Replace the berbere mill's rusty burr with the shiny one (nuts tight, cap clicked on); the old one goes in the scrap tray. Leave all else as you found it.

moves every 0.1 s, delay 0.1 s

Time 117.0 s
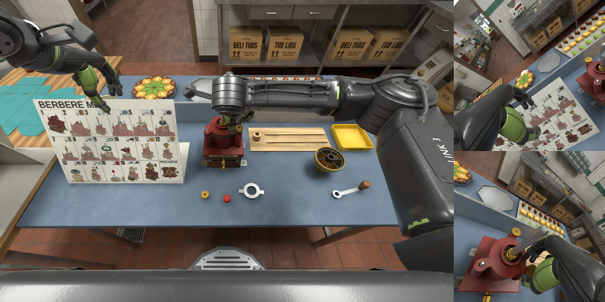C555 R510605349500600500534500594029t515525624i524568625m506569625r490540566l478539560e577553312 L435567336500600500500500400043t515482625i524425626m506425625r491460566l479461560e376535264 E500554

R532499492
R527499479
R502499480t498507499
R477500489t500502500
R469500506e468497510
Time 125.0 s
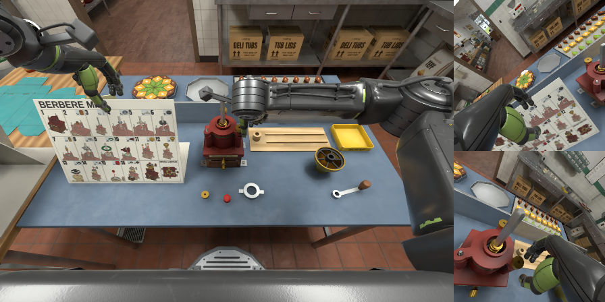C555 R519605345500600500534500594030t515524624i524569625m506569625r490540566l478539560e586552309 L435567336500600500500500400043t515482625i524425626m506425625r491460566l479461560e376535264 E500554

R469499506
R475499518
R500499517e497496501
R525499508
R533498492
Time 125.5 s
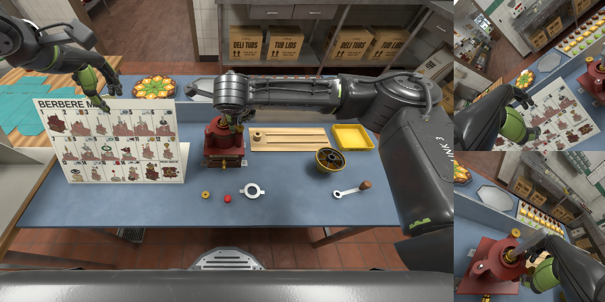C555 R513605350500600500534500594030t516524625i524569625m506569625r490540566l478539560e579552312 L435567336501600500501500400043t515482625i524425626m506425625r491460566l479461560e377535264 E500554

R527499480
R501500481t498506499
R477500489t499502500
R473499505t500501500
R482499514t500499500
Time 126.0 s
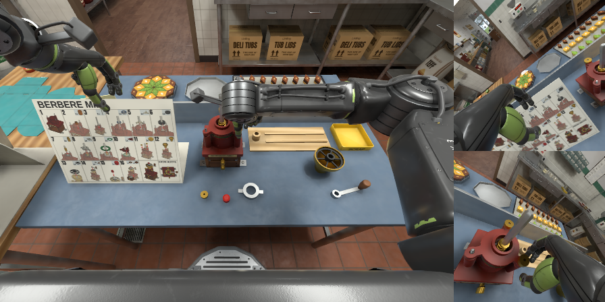C555 R513605344500600501534499594031t515525624i524574626m506569625r490540566l478539560e582553310 L435567336500600500500500400043t515482625i524425626m506425625r491460566l479461560e376535264 E500554

R498499507t500499500i500496500
R513498497i500499500e511497497
R514498495e511496497
hold
hold
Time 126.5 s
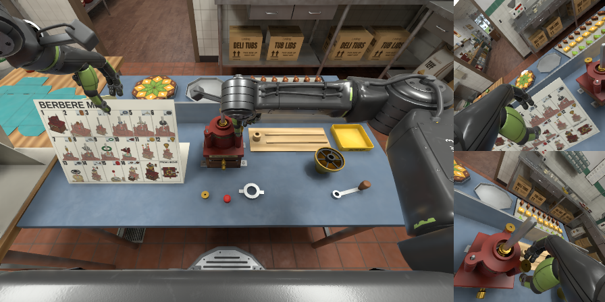C555 R515605346500600500534500594029t515525624i524568625m506569625r490540566l478539560e582553311 L435567336500600500500500400043t515482625i524425626m506425625r491460566l479461560e376535264 E500554

hold
hold
R501499498
R501499498t500505500i500495500m500495500
R500499499
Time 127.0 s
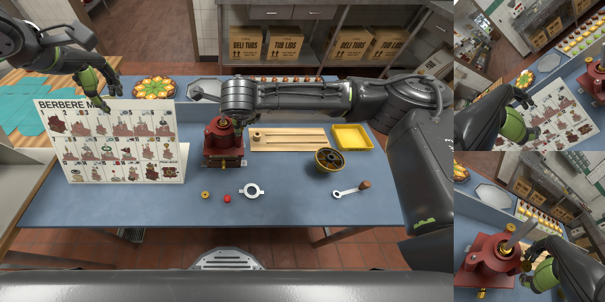C555 R514605346500600500534500594029t515525624i524568625m506569625r490540566l478539560e582552311 L435568336500600500500500400043t515482625i524425626m506425625r491460566l479461560e376535264 E500554

R499499499t500505500i500495500m500495500
Rt501500500i500500499m500495500
Rt501500500m500498500
R500498498t501506498i499495499m500498499r500500499
R500497498t501511497i499493499m500497498r500500497l501500497
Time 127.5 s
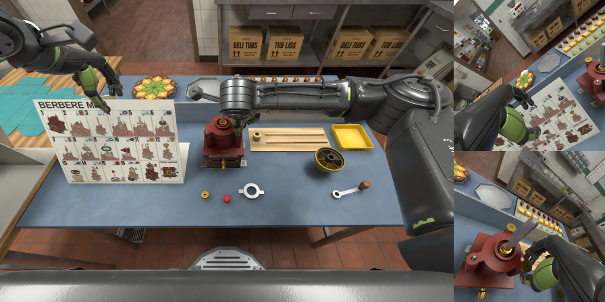C555 R514605346500600500534500594022t515528625i524566625m506564626r490540566l478539560e581553311 L435568336500600500500500400043t515482625i524425626m506425625r491460566l479461560e376535264 E500554

R501496499t501512497i499492499m500495498
R501496499t501509498m500495498r500500497
Rr500500497l501500497
hold
Rr500500497
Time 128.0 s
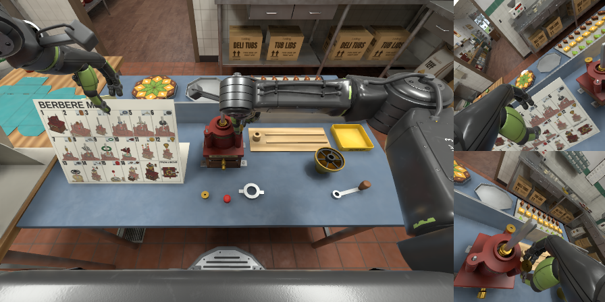C555 R514604346500600500534500594019t515530624i524565626m506564625r490540562l479539556e581552311 L435568336500600500500500400043t515482625i524425626m506425625r491460566l479461560e376535264 E500554

Rr500500497l500500498
hold
hold
R501499498r500501498l500501498
hold
hold
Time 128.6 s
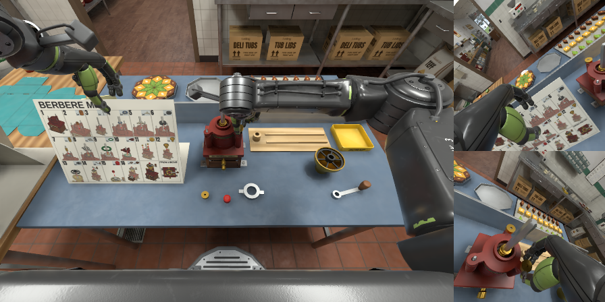C555 R514604346500600500534500594019t515530624i524565626m506564625r490540558l479540552e581552311 L435568336500600500500500400043t515482625i524425626m506425625r491460566l479461560e376535264 E500554

R501492498t501511497r499501499l500501499
R501485497
R505478496t501512497i499492497m500495498r500502499
R511477494t501509498i499493498m500496499l500501500
R525491489500501500500r500502499
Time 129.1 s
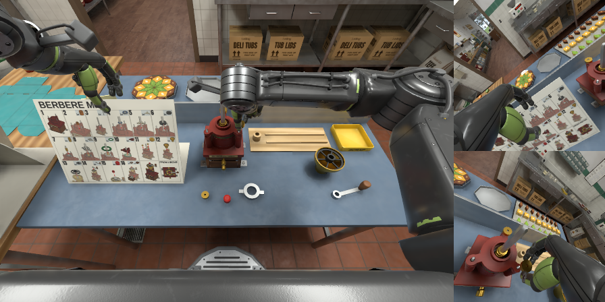C555 R515597345500600500534500594019t515530624i524564625m506563625r490542556l478541551e582550311 L435568336500600500500500400043t515482625i524425626m506425625r491460566l479461560e376535264 E500554

R537510483e534504487
R542522482500502500500e537510483
R540527484e536515481
R537531487500502500500e533516480
R535534488499502500500e530515479
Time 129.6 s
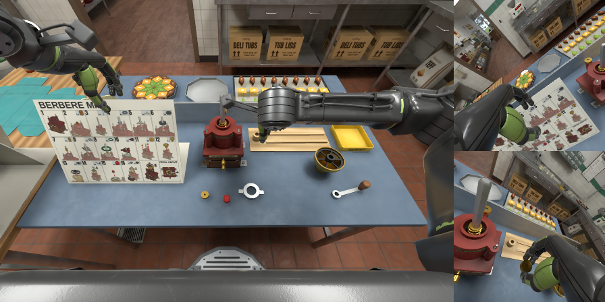C555 R534606338500600501536500593019t515529624i524564625m506563625r490543556l478542551e599553303 L435568336500600500500500400043t515482625i524425626m506425625r491460566l479461560e376535264 E500554

R533536490499502500500e526515479
R532538493500502500500e523516479
R530540496500502500500e518516481
R526542499500502500500t502511497e513517484
R521543501501502500500e507519488
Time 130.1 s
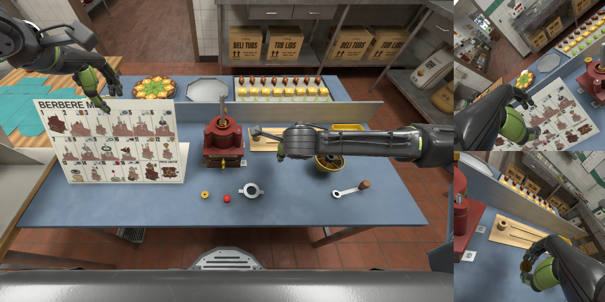C555 R551627334500600499540501592019t515529624i524564625m506563625r490543556l478542551e613561292 L435568336500600500500500400043t515482625i524425626m506425625r491460566l479461560e376535264 E500554

R516543503501502500500t502513496i498492497m500496498e502518493
R510535502t502514496i498491497m500495498e498514497
R504525501
R501517499
R500512499
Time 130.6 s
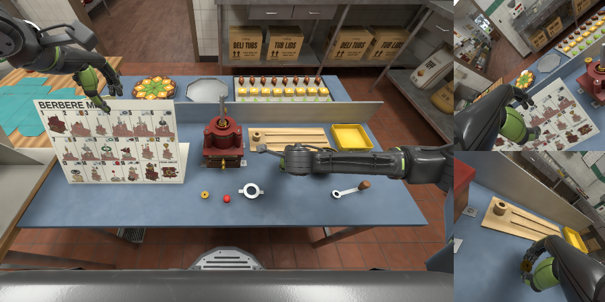C555 R557647335500600500542500591019t515530624i524564625m506563625r490543556l478542551e614569288 L435568336500600500500500400043t515482625i524425626m506425625r491460566l479461560e376535264 E500554

R500506499
hold
hold
hold
hold
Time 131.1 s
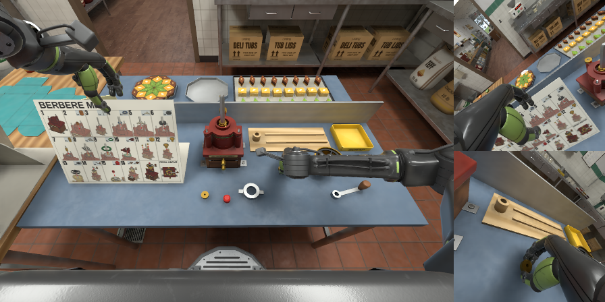C555 R556649335500600500542500591019t515530624i524564625m506563625r490543556l478542551e613571288 L435568336500600500500500400043t515482625i524425626m506425625r491460566l479461560e376535264 E500554

R500499500
R499499500
hold
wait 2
R501501499
R501502499
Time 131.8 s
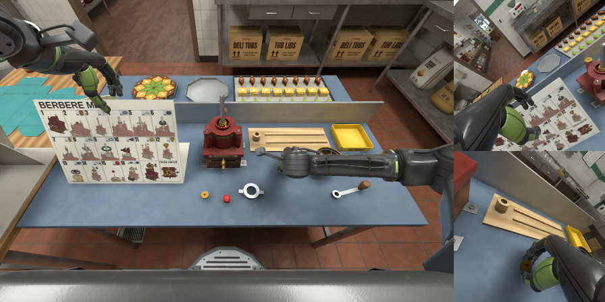C555 R556649336500600500542500591019t515530624i524564625m506563625r490543556l478542551e613572288 L435568336500600500500500400043t515482625i524425626m506425625r491460566l479461560e376535264 E500554

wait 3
Rt501507498i499495499m500498499
Rt500501500i500500501m500500501
Rt500498500i500502500m500502500
Rt500496500i500504500m500504500
Rt500490500i500511499m500512499r500499502l500499501
Rt500488500i500511500m500511500r500496503l501498505
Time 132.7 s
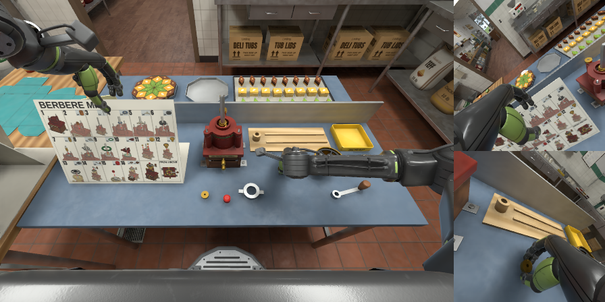C555 R556650336500600500542500591023t515527624i524566626m506565625r490543556l478542551e613572288 L435568336500600500500500400043t515482625i524425626m506425625r491460566l479461560e376535264 E500554

Rt500488500i500507500r500499505l500499503
Rt500491500m500502500r500499503l501499506
R500500499i500499500r500501505l500499504
Rt501500500
Rt500503500r500499505l500499502
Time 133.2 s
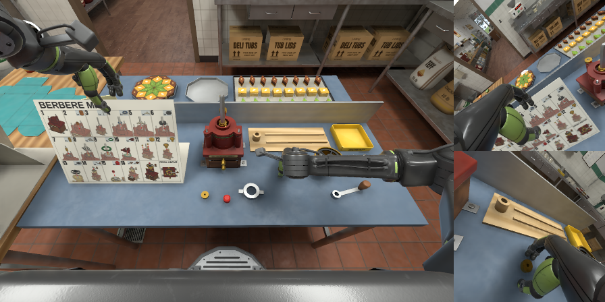C555 R556650336500600500542500591047t515514624i524576625m506575625r490541561l478540557e613572288 L435568336500600500500500400043t515482625i524425626m506425625r491460566l479461560e376535264 E500554

Rt501510500i499497500m500497500r500499502
R500493499t501515498i499494499m500495499r500500498l501501498
R500481499t501516498i499493499m500494499r500500497l501501497
R499468501500496500500t499497500i500502500m500502500r500500501l501500501
R497461504500490500500i501505501r500500502l500500502e508477499
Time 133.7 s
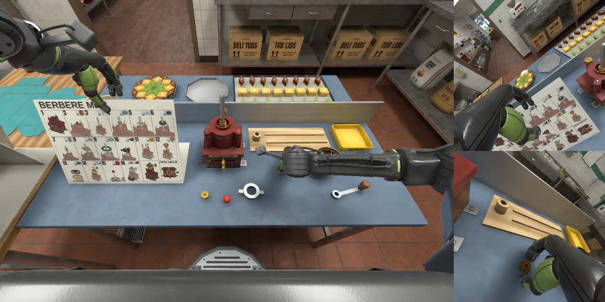C555 R556646336500600500542500591029t516527623i523570625m506571624r490541563l479540557e614571288 L435568336500600500500500400043t515482625i524425626m506425625r491460566l479461560e376535264 E500554

R492458508500482500500m500505501r500500502l500500502e509474498
R485456514500475500500r500500501l500500501e507473499
R480457518500471500500r500500501e504473501
R478460520500470500500
R477464520500469500500
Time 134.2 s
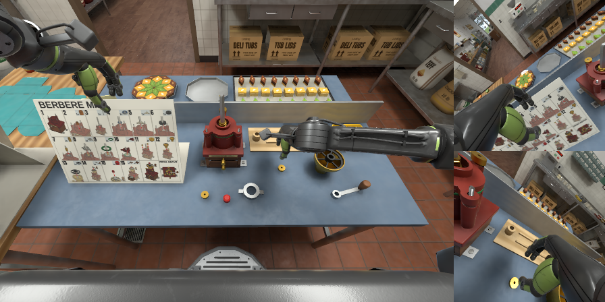C555 R550624342500600500506500600041t514519624i524575626m506575625r490540566l479539559e617557288 L435567336500600500500500400043t515482625i524425626m506425625r491460566l479461560e376535264 E500554

R475468519500468500500
R474470519500469500500
R474472519500469500500
R473474519501469501500
R471475519501469501500
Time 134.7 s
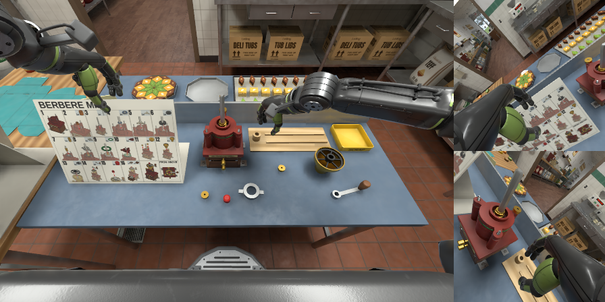C555 R536608353501600499450501586041t514519624i524575626m506575625r490540566l479539560e613547293 L435568336500600500500500400043t515482625i524425626m506425625r491460566l479461560e376535264 E500554

R468477519501468500500
R466478518500468500500
R462481517500469500500e456502527
R457484517501469500500
R458493515501472500500
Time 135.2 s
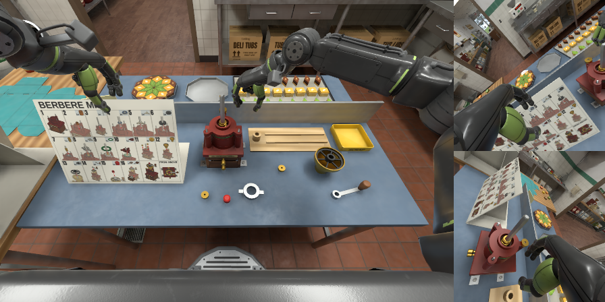C555 R518596364500600499410501543041t514519624i524575626m506575625r490540566l479539560e596546305 L435568336500600500500500400043t515482625i524425626m506425625r491460566l479461560e376535264 E500554

R463508510501477500500
R475513505501484500500
R490507501
hold
R503498498500500500500
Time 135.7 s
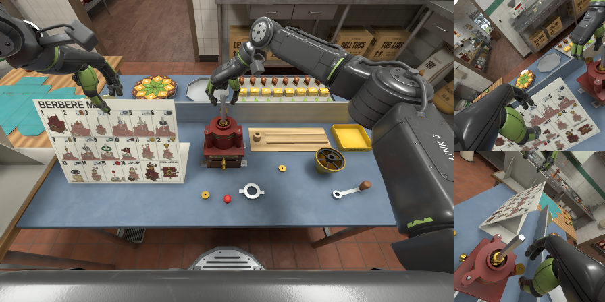C555 R501598369500600500400500508042t514519624i524575626m506575625r490540566l479539560e574551312 L435568336500600500500500400043t515482625i524425626m506425625r491460566l479461560e377535263 E500554

hold
hold
R498509500t501504500i500494499m500495500
R497518500501500501500i500494499
R499520500t500504500i500495500m500495500
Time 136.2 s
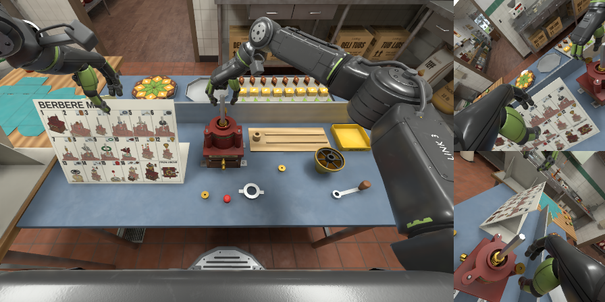C555 R501599369500600500400500508040t515519624i524574625m506575625r490540566l479539560e573552313 L435568336500600500500500400043t515482625i524425626m506425625r491460566l479461560e376535264 E500554

R502515499t500503500m500497500
R501509499t500504499m500498499
R501502499t501517496i499492498m500491497r500500498l500500498
Rt500504499i499497499m500497499r499500500l500500499e498495501
Rt501513497i499492498m500494498r500500498l500500498
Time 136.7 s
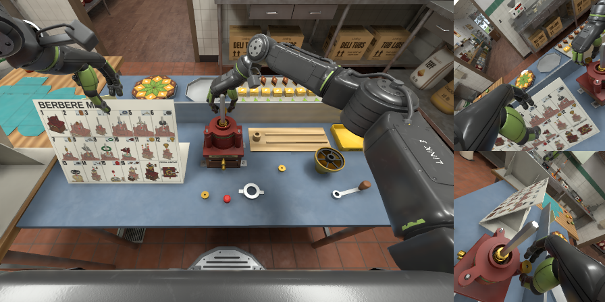C555 R500606369499600500400499508026t515526623i524568625m506567624r490540566l479539559e573556313 L435568336500600500500500400043t515482625i524425626m506425625r491460566l479461560e376535264 E500554

Rt500496501i500504501m500505502r500500501l500500501
R500498496t500496502
R498499485t500495502i501505502m500506503
R497499478i500502501m500502501
R492499495t500501500
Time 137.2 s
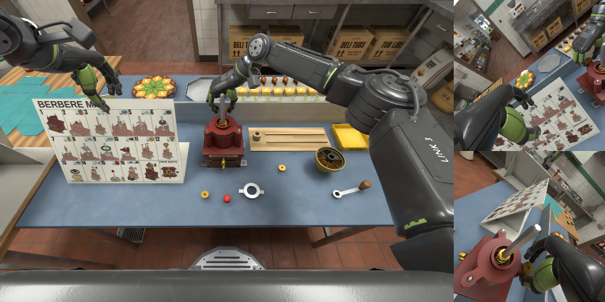C555 R500606367499600500400499508030t515524625i523569626m506569625r490540566l478539559e575554312 L435567336500600500500500400043t515482625i524425626m506425625r491460566l479461560e376535264 E500554

R490498519i500499499m500499499
R500499529
R514499527
R518499505t492509498
R517500480t498503499
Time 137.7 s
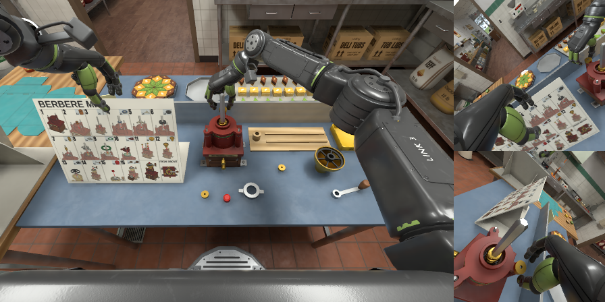C555 R499605374499600500400499508031t516523625i524569625m506569625r490540566l478539559e566555314 L435567336500600500500500400043t515482625i524425626m506425625r491460566l479461560e376535264 E500554

R504498468
R490498470t501499500e512495498
R482499493i500497500
R484498519i500499500
R498501529
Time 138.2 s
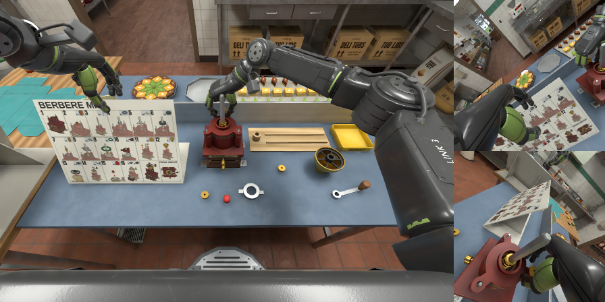C555 R498606365499600501400499508029t515525624i524569625m506569625r490540566l478539559e575554313 L435567336500600500500500400043t515482625i524425626m506425625r491460566l479461560e376535264 E500554

R514500528
R520500506t492510499
R517499480t498504500
R504498467t500501500
R489498469e512496498
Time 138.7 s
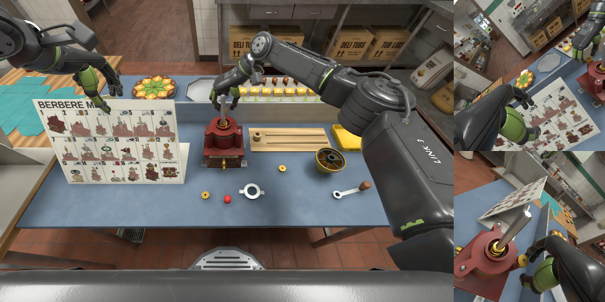C555 R503606370499600500400499508030t514526624i524572626m506569625r490540566l478539559e574556312 L435568336500600500500500400043t515482625i524425626m506425625r491460566l479461560e377535263 E500554

R482498492
R484498519
R499500529
R514499528
R519500507t491510499
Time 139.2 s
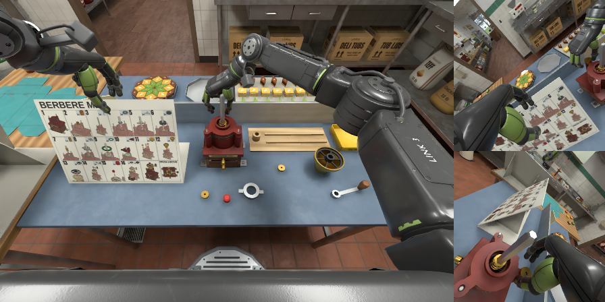C554 R498606371500600500400500508037t522517625i524569625m506569625r490540566l478539559e568556314 L435568336500600500500500400043t515482625i524425626m506425625r491460566l479461560e376535265 E500554

R517500480t498503499
R504498467t500501500e532498495
R489498469t501499500e511495499
R482499492
R485498519
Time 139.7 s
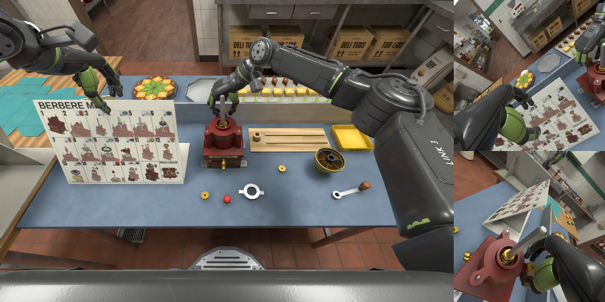C555 R500607364500600500400499508029t515525624i524569625m506570625r490540566l478539559e577555311 L435568335500600500500500400043t515482625i524425626m506425625r491460566l479461560e376535263 E500554

R499499529
R514499528
R519500506t491510499
R517500480t498503499
R504498467t500501500e532498495
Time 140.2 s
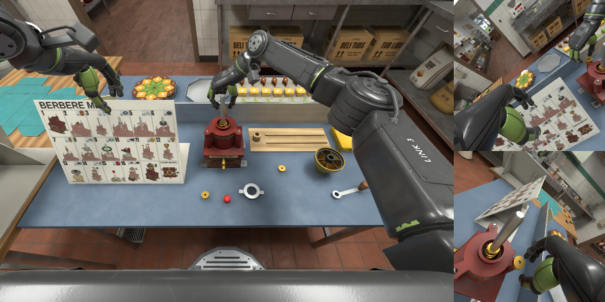C555 R501607373499600500400499508030t515524624i524569625m506569625r490540566l478539559e569556313 L435568336500600500500500400043t515482625i524425626m506425625r491460566l479461560e377535263 E500554

R489498470t501499500e512496498
R482499492
R484498519
R499499530
R514499528
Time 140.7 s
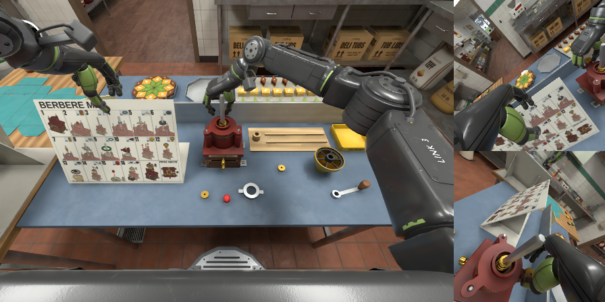C554 R497606368500600500400500508033t520520625i524569625m506569625r490540566l478539559e570555314 L435567336500600500500500400043t515482625i524425626m506425625r491460566l479461560e376535264 E500554

R519500506t492510499
R517499479t498503500
R504498467t500501500e531496496
R489498470
R482499492
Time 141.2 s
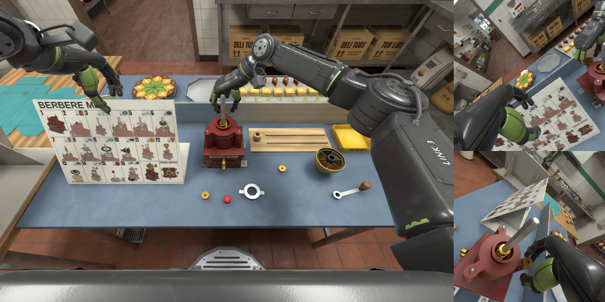C555 R502606367499600501400499508031t514525624i524571626m506572626r490540566l478539559e577555311 L435568335500600500500500400043t515482625i524425626m506425625r491460566l479461560e376535263 E500554

R485498519
R499500530
R514499528
R519499506t491509499
R517499480t498503499
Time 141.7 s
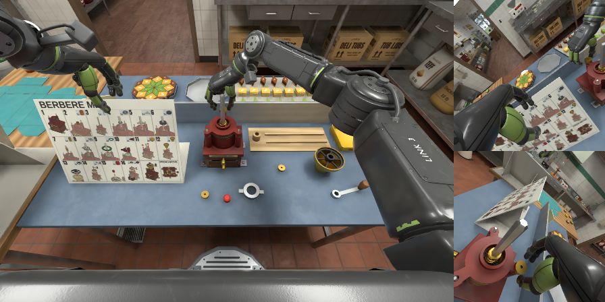C555 R500606374500600500400500508031t516522625i524569625m506569625r490540566l478539559e566556314 L435568336500600500500500400043t515482625i524425626m506425625r491460566l479461560e376535264 E500554

R504499467t500501500e532497495
R489499469
R482499492
R485498519
R499499530
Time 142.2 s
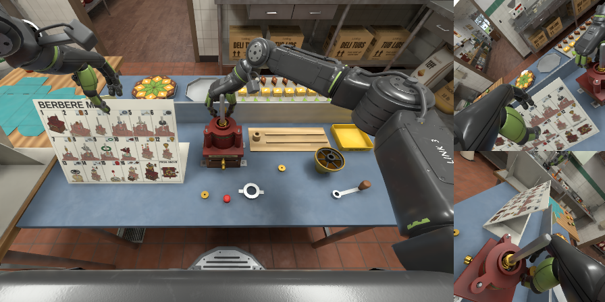C555 R498606365499600501400499508029t515525624i524569625m506569625r490540566l478539559e575554313 L435567336500600500500500400043t515482625i524425626m506425625r491460566l479461560e376535264 E500554

R514499528
R519500506t491509498
R517499480t498503499
R504498467e532496495
R490498467t501499500
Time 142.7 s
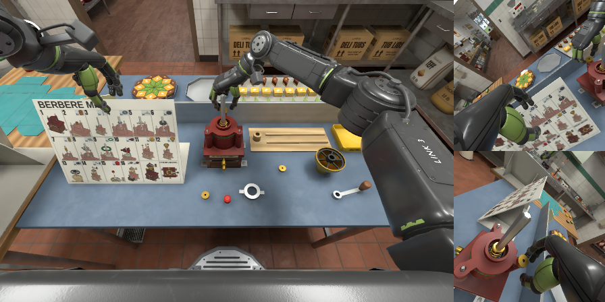C555 R503606370499600500400499508030t514526624i524572626m506569625r490540566l478539559e574556312 L435568336500600500500500400043t515482625i524425626m506425625r491460566l479461560e377535263 E500554

R490499478
R496499493
hold
hold
hold
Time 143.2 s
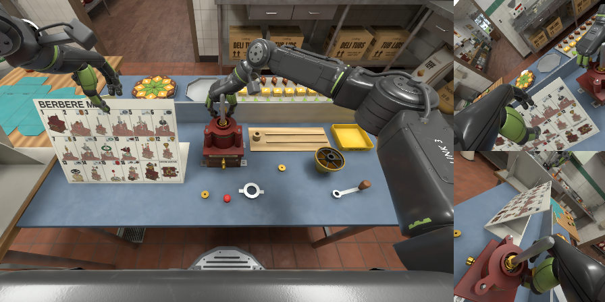C555 R499606363500600501400500508029t515525624i524569625m506569625r490540566l478539559e578554312 L435567336500600500500500400043t515482625i524425626m506425625r491460566l479461560e376535264 E500554

R501498498
R501497497
hold
hold
hold
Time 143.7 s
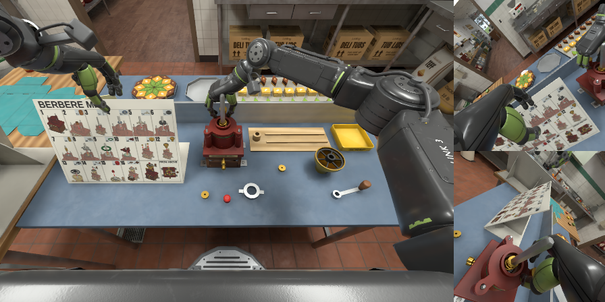C555 R499605362499600500400499508029t515525624i524569625m506569625r490540566l478539559e579554312 L435567336500600500500500400043t515482625i524425626m506425625r491460566l479461560e376535264 E500554

R494499512
R489498526
R500499530
R514498527501500500500
R519499505t492509499
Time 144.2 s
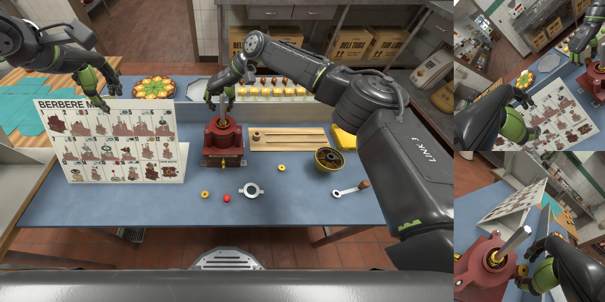C554 R499605373500600500400500508034t518520625i524569625m506569625r490540566l478539559e568555314 L435567336500600500500500400043t515482625i524425626m506425625r491460566l479461560e376535264 E500554

R517499480t498503500
R505499468t500501500e533496494
R490499470
R483499492
R484498519
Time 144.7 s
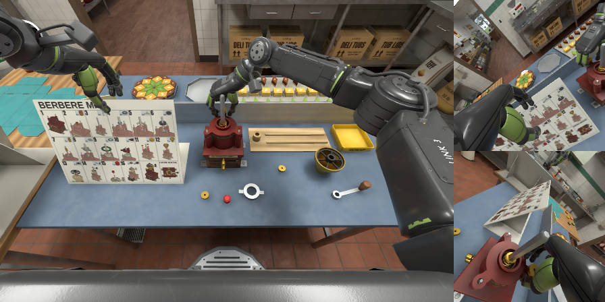C555 R499606364500600500400500508029t515525624i524569625m506570625r490540566l478539559e578554312 L435567335500600500500500400043t515482625i524425626m506425625r491460566l479461560e376535264 E500554

R498499529
R514499527
R520500506t492509499
R517499480t498503500
R504498468e532497494
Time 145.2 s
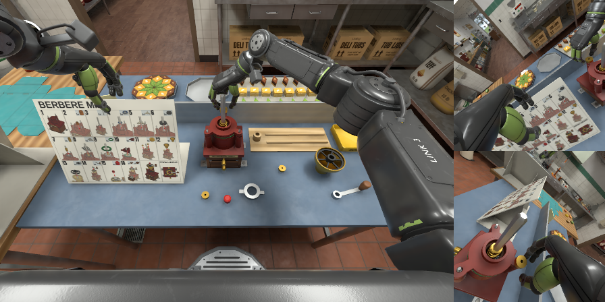C555 R503606372500600500400500508029t514525624i524570626m506569625r490540566l478539559e570555313 L435568336500600500500500400043t515482625i524425626m506425625r491460566l479461560e377535263 E500554

R489498470t501499500
R482499492
R485498519
R499500529
R514499527t495504500
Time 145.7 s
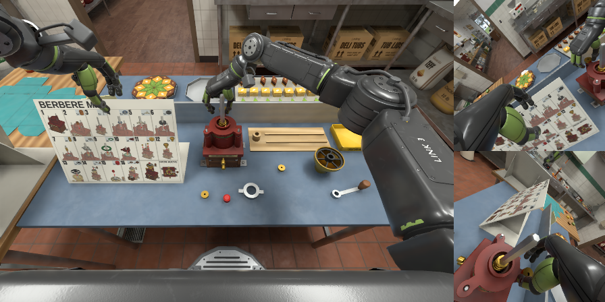C554 R497605369500600500400500508036t522518625i524569625m506569625r490540566l478539559e571555314 L435567336500600500500500400043t515482625i524425626m506425625r491460566l479461560e376535264 E500554

R520499506t492509499
R517499480t498503500
R504498467e531497495
R489499469e512495498
R482499492
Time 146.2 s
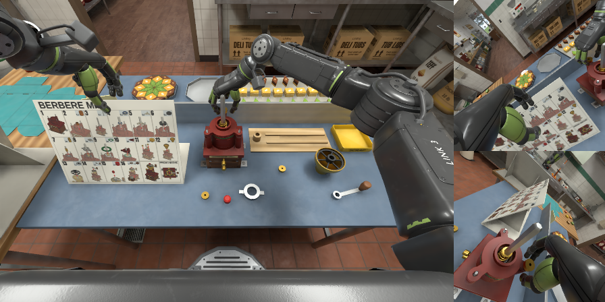C555 R501606365500600500400500508030t514525625i524570625m506572626r490540566l478539559e577555311 L435568335500600500500500400043t515482625i524425626m506425625r491460566l479461560e376536263 E500554

R485499519t501500500
R499499530
R514499527t495504499
R519499506t492509498
R517499480t498503499
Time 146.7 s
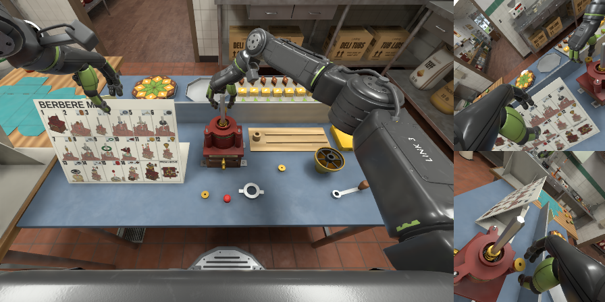C555 R501605374500600500400500508030t515524625i524569625m506569625r490540566l478539559e567555314 L435568336500600500500500400043t515482625i524425626m506425625r491460566l479461560e377535264 E500554

R504498467e533496494
R490499470t501499500e512496498
R483499492
R484498518
R498500529
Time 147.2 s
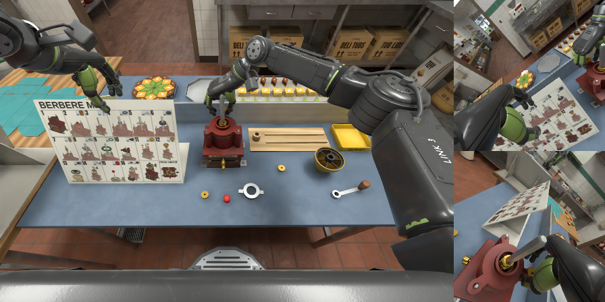C554 R497605367500600500400500508029t516524624i524569625m506569625r490540566l478539559e575554313 L435567336500600500500500400043t515482625i524425626m506425625r491460566l479461560e376535264 E500554

R514499528
R520499506t491509499
R517499480t497503500
R504498468t500501500e532497494
R489499470
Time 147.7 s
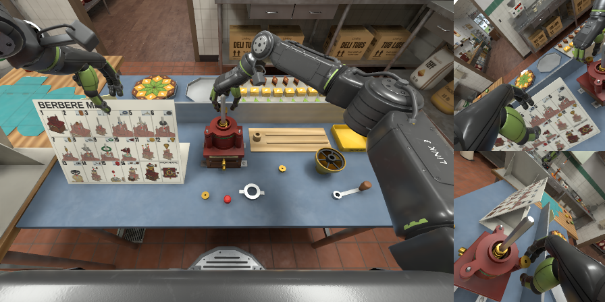C555 R503605368499600500400499508031t514525624i524573626m506570625r490540566l478539559e574555312 L435568335500600500500500400043t515482625i524425626m506425625r491460566l479461560e377535263 E500554

R482499492
R484498518
R499500529
R514499527
R520499506t491509499
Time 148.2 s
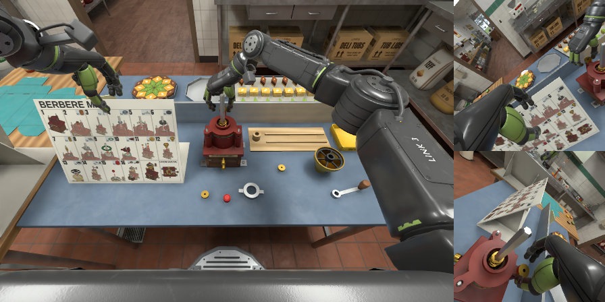C554 R499605373500600500400500508034t519520625i524569625m506569625r490540566l478539559e568555314 L435567336500600500500500400043t515482625i524425626m506425625r491460566l479461560e376535264 E500554

R517499480t497503500
R504498468t500501500e532496494
R490499470t501499500
R483499492
R484498519
